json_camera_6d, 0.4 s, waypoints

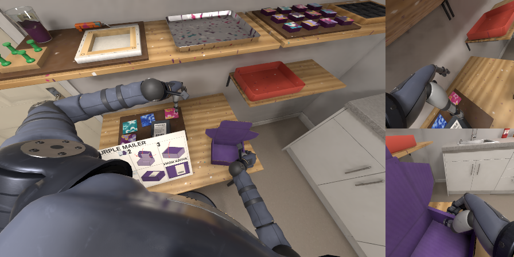R 303 143 782, -1 -14 99, 100 -1 0, 5, tips 16 35 125, 21 56 125, 4 55 125, -12 53 122, -28 53 110. L -60 -140 634, 14 39 91, -28 90 -34, 96, tips 15 12 123, 23 -106 124, 6 -106 125, -10 -40 66, -21 -39 60. Base. Head 22 58. Camera 796, 0 -53 -85
{"right": {"position": [0.303, 0.143, 0.782], "rotation": [-0.009, -0.990, -0.137, 1.000, -0.010, 0.004], "gripper": 0.005, "thumb": [0.016, 0.035, 0.125], "index": [0.021, 0.056, 0.125], "middle": [0.004, 0.055, 0.125], "ring": [-0.012, 0.053, 0.122], "little": [-0.028, 0.053, 0.110]}, "left": {"position": [-0.060, -0.140, 0.634], "rotation": [0.950, 0.212, -0.230, -0.282, 0.898, -0.338], "gripper": 0.096, "thumb": [0.015, 0.012, 0.123], "index": [0.023, -0.106, 0.124], "middle": [0.006, -0.106, 0.125], "ring": [-0.010, -0.040, 0.066], "little": [-0.021, -0.039, 0.060]}, "base": [0.000, 0.000, 0.000], "head": [0.384, 1.014]}

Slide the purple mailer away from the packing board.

{"right": {"position": [0.336, 0.144, 0.781], "rotation": [0.076, -0.987, -0.139, 0.995, 0.084, -0.056], "gripper": 0.000, "thumb": [0.017, 0.051, 0.119], "index": [0.020, 0.048, 0.123], "middle": [0.004, 0.052, 0.124], "ring": [-0.013, 0.052, 0.122], "little": [-0.027, 0.053, 0.109]}, "left": {"position": [-0.060, -0.140, 0.634], "rotation": [0.950, 0.212, -0.230, -0.282, 0.898, -0.338], "gripper": 0.096, "thumb": [0.015, 0.012, 0.123], "index": [0.023, -0.106, 0.124], "middle": [0.005, -0.106, 0.125], "ring": [-0.010, -0.040, 0.067], "little": [-0.021, -0.039, 0.060]}, "base": [0.000, 0.000, 0.000], "head": [0.383, 1.013]}
